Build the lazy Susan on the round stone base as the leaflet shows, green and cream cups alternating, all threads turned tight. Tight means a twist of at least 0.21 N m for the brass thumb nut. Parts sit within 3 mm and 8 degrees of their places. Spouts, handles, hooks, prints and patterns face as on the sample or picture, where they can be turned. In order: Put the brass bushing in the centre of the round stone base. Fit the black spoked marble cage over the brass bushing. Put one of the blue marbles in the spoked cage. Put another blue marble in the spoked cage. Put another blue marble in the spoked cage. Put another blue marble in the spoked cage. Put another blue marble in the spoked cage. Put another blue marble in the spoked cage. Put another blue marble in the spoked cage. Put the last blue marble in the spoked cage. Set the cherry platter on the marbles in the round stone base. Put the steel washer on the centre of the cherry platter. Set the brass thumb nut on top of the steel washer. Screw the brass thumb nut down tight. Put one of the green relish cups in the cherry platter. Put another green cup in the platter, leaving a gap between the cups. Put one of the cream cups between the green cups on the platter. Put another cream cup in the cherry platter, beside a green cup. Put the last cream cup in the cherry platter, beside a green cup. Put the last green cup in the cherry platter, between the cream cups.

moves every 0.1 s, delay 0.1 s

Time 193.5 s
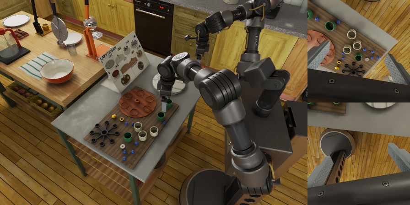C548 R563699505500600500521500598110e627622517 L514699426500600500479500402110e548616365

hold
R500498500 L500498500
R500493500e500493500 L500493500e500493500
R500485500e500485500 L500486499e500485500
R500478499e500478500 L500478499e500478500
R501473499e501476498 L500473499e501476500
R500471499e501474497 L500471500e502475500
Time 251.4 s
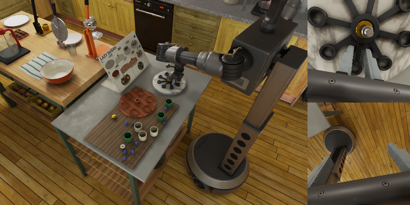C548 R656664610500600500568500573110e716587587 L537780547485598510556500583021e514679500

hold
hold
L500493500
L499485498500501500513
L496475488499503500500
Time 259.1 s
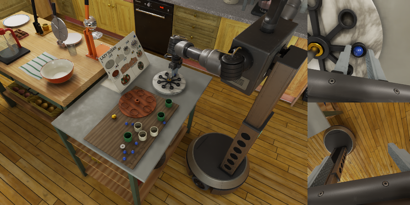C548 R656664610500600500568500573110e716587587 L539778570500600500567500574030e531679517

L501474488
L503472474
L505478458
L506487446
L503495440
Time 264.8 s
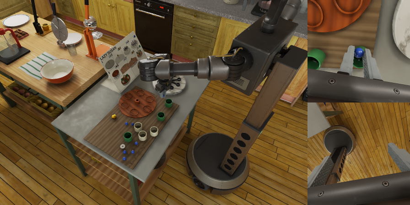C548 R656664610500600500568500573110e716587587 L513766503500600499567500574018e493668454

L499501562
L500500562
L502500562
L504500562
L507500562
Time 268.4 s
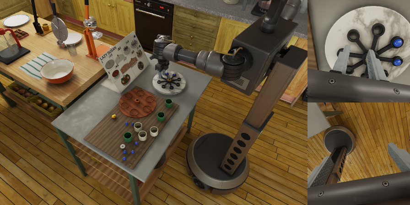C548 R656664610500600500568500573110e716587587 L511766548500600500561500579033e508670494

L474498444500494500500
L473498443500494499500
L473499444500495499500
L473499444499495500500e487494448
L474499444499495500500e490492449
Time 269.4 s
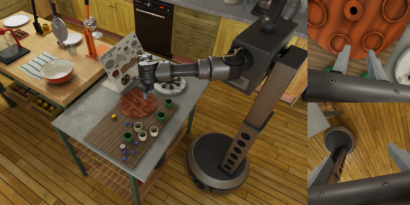C548 R656664610500600500568500573110e716587587 L485765494500600500546500589033e492666442

L474499444500495500500
L473498444500494500500
L474499445499494500500e509494462
L474501447499495500500e509496468
L478507453500496500500e506499477
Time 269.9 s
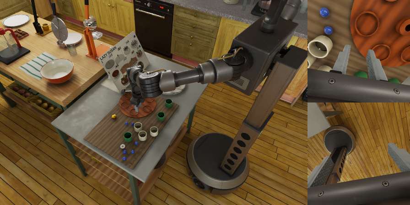C548 R656664610500600500568500573110e716587587 L472764467500600500537500593033e495664420

L482512462
L490515478
L495515490
L499510498
hold
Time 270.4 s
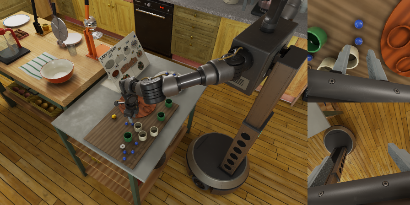C548 R656664610500600500568500573110e716587587 L465770452500600500534500594033e497665413

hold
L501500500
hold
L500504500
L500511501
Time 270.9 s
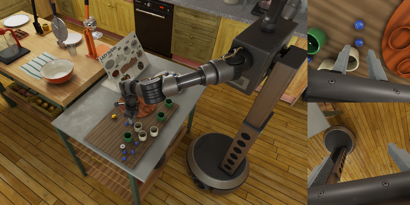C548 R656664610500600500568500573110e716587587 L465771452500600500534500594033e497666413

L500519501
L500525501
L500524500
L500518499
L500511500
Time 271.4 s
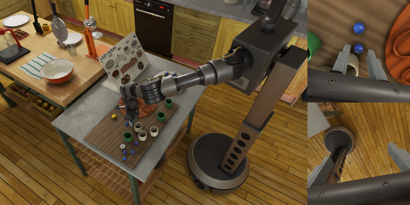C548 R656664610500600500568500573110e716587587 L465780452500600500534500594033e497671416

hold
hold
hold
L500500500500500500483
hold
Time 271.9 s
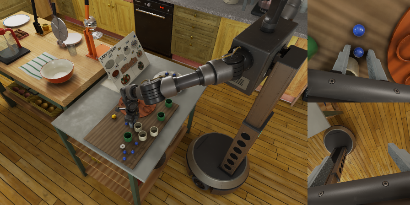C548 R656664610500600500568500573110e716587587 L465782452500600500534500594033e497673417

hold
hold
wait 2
L500491500
L501482502
L507472510
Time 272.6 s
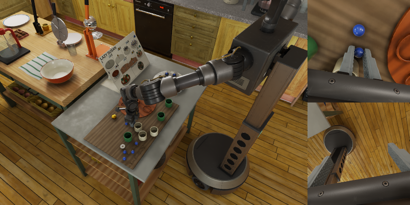C548 R656664610500600500568500573110e716587587 L465782452500600500534500594018e497672417

L516470521
L526476534
L534487543
L537495548e492498527
L538498550e492500532
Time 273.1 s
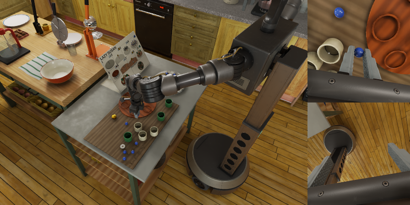C548 R656664610500600500568500573110e716587587 L473770463499600501534500594018e496667417

L537498550
L539498550
L539499549
L538498549
L538498549
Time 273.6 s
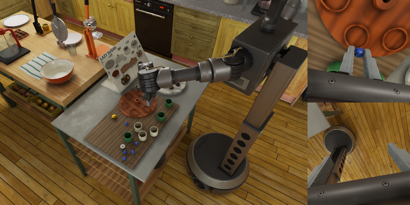C548 R656664610500600500568500573110e716587587 L492769487500600500534500594018e493669435

L538499549e502505553
L538499549e505504556
L537498550e508504556
L537498549e511505554
L538498548
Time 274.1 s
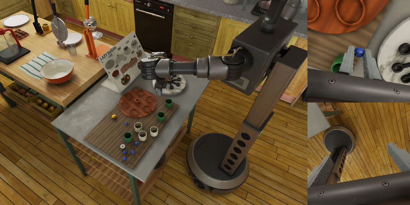C548 R656664610500600500568500573110e716587587 L511769511500600500534500594018e494671460

L539498549
L538498549
L538499550
L537498549
L538499549
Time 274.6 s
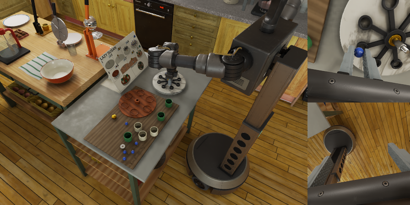C548 R656664610500600500568500573110e716587587 L529768535500600500534500594018e504674486

L536501547
L531507540
L523513530
L514517517
L505516507e511507510
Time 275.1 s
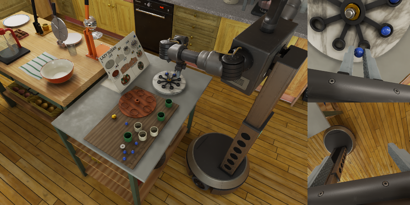C548 R656664610500600500568500573110e716587587 L546770555500600500534500594018e519678507

L500511501
hold
hold
hold
hold
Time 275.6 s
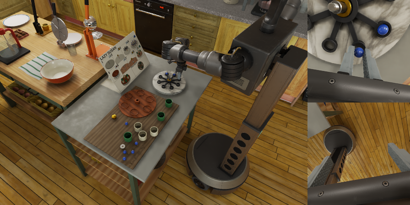C548 R656664610500600500568500573110e716587587 L547775557500600500534500594018e522680509

L500503499
L500507499
L500509499
L500507500500500500512
hold
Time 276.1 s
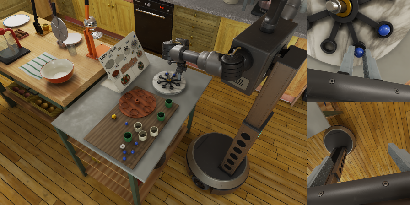C548 R656664610500600500568500573110e716587587 L547777557500600500534500594018e522681509

L500501500
hold
hold
hold
L500492499
L498483498500499500503
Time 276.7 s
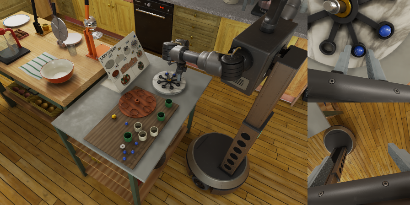C548 R656664610500600500568500573110e716587587 L547778557500600500534500594030e523682509

L492475491
L484473482500498500500e479476485
L473478469500496500500e471474474
L465486460500495500500e467481463
L461494455499494499500e467490456
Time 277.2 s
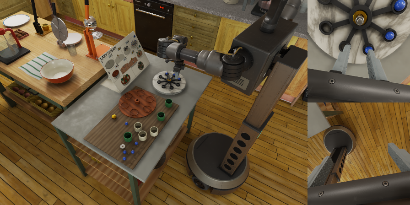C548 R656664610500600500568500573110e716587587 L540767549499600500530500595033e515673503

L461498455499493499500e470494453
L461499455500493500500
L462499455500493500500
L461499455500493500500
L461499456499493500500
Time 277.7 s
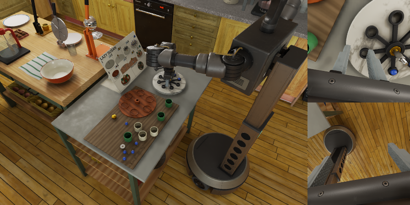C548 R656664610500600500568500573110e716587587 L520766527500600500519500598033e500670480

L461499456500494500500
L461498455500494500500
L461498455500493500500e491491451
L461498456499493500500e495496454
L461499456500493500500e497498455
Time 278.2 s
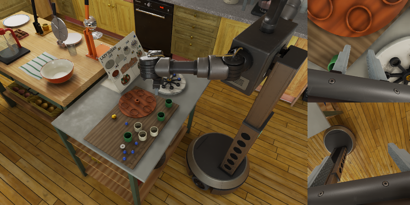C548 R656664610500600500568500573110e716587587 L501765506500600500508500600033e493667455

L462500455500494500500
L461499455500493501500
L461497456500493501500
L461498455500493500500
L461499455500494500500
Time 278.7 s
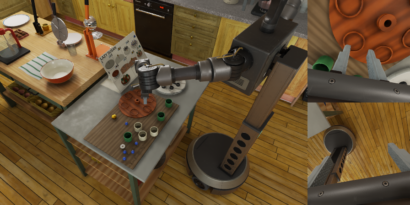C548 R656664610500600500568500573110e716587587 L482765484500600500497500600033e492666434

L461499456499494500500
L461499456499493500500
L462500456500493500500e503496483
L463502457500494501500
L468507464500495501500
